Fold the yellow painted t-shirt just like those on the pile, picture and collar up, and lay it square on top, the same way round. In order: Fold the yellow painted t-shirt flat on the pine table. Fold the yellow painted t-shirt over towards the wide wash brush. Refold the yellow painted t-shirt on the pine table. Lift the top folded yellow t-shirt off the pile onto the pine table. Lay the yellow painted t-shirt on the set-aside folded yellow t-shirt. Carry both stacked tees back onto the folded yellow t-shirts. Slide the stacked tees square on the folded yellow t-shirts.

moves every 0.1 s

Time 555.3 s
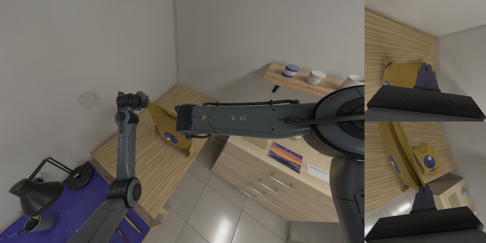C553 R512629343512580559567449554003e561537274 L446629392515564576558432546003e446627267 E502552

R492513489 L492513489498500500500
R492513489499500500500 L492513489
R492513488 L492513490499500500500
R493513488499500500500e492503501 L492514490499500500500
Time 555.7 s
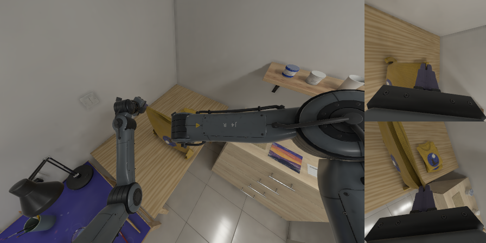C553 R508636338512581558567450555003e558540275 L442636387516566574558433547003e446631263 E502552

R493512489499500501500 L492513489498500501500
R492512490 L492512489
R492512490499500500500 L492512490499500500500
R493512489 L492512490498499500500
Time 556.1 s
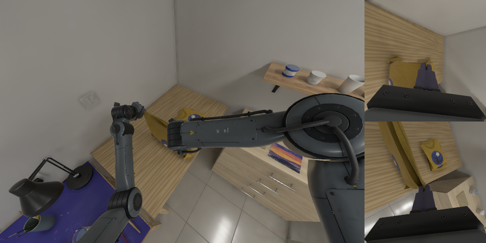C553 R505641334512581557567451556003e555542276 L439640383515567573558435548003e446634259 E502552

R493512490499500500500 L493512491
R493511490 L493511491499500501500
R494510490499500500500 L494511491
R494510491 L493511491498500500500
